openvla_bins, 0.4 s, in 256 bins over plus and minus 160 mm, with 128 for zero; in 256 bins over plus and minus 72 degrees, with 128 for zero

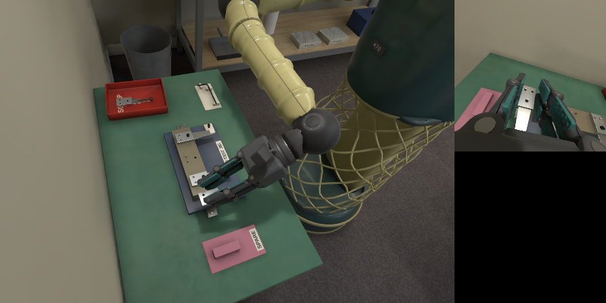R -28 80 538, -84 51 18, -36 -78 50, 28. Camera 605, 11 -57 -81

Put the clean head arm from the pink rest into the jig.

101 71 169 128 128 128 0
